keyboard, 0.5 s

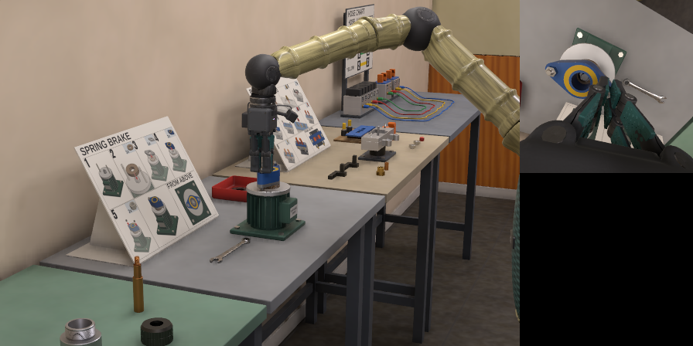R 5 500 2036, -1 100 0, -28 -1 -96, 6. Camera 680, 0 25 97, 100 0 0

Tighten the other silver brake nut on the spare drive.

> k1 e61 x6
